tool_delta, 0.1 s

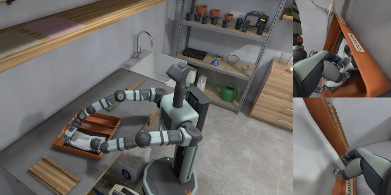R -512 1148 939, -35 94 -3, -43 -19 -88, 22, tips 12 22 104, 18 57 105, 3 57 105, -11 58 102. L -323 1152 879, -34 94 1, 6 3 -100, 23, tips 12 -22 104, 17 -57 105, 3 -57 105, -11 -57 103. Base. Camera 2039, 2 62 78, 100 -3 0

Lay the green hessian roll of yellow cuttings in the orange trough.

R500507498500500500508t500495500i500504500m500504500r500504500 L498505498500500500504t500502500i500499500m500498500r500497500 B500500500
